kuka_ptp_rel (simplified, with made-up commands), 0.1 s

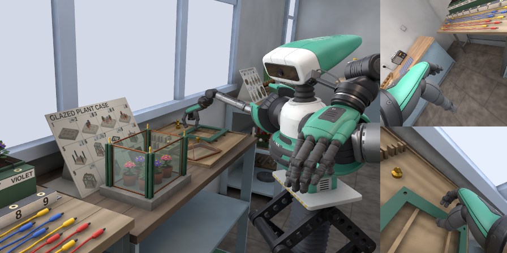R joints 141 123 -108 80 68 -66 -6, 270 -774 48, 1 -2 -100, 79 -61 1, 38, tips 15 20 125, 24 74 125, 6 73 125, -10 40 66, -21 39 59. L joints 78 130 -37 123 105 -79 28, 299 484 302, 0 1 -100, -91 -42 0, 96, tips 15 12 123, 21 -106 124, 4 -106 125, -13 -107 122, -28 -104 102. Torso joints 220. Base. Camera 648 1028 550, -20 -94 -26, -98 19 5

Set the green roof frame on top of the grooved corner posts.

R: PTP_REL {A1 -0.07, A2 0.39, A3 -0.26, A4 0.32, A5 -0.25, A6 0.61, A7 0.08}
R: GRIP(37.9)
